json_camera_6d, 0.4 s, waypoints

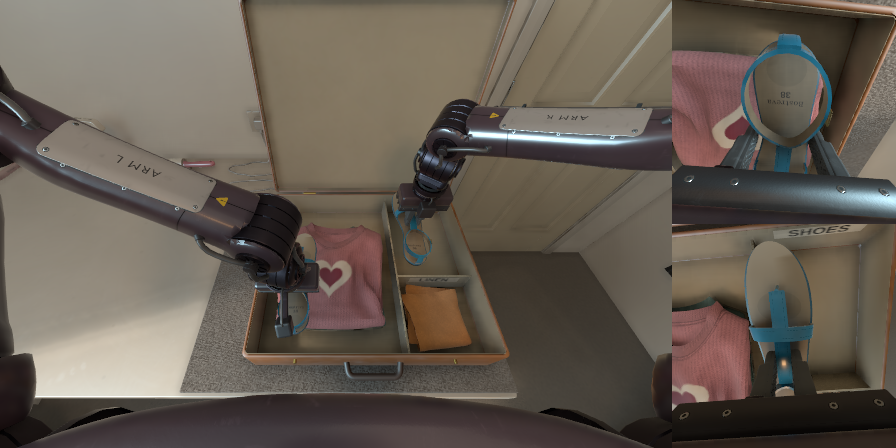R 198 -10 654, 0 53 85, 100 -1 1, 16. L -87 139 555, 0 41 91, -100 0 0, 58. Base. Head 0 52. Camera 689, 0 -62 -79
{"right": {"position": [0.198, -0.010, 0.654], "rotation": [-0.008, -0.849, 0.529, 1.000, -0.005, 0.006], "gripper": 0.016}, "left": {"position": [-0.087, 0.139, 0.555], "rotation": [0.001, 0.914, -0.407, -1.000, 0.000, -0.003], "gripper": 0.058}, "base": [0.000, 0.000, 0.000], "head": [0.001, 0.902]}

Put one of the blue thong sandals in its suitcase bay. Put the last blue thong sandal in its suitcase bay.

{"right": {"position": [0.197, -0.010, 0.653], "rotation": [-0.008, -0.849, 0.529, 1.000, -0.007, 0.005], "gripper": 0.011}, "left": {"position": [-0.088, 0.139, 0.554], "rotation": [0.005, 0.913, -0.409, -1.000, 0.005, -0.002], "gripper": 0.052}, "base": [-0.003, -0.077, 0.002], "head": [0.003, 0.902]}
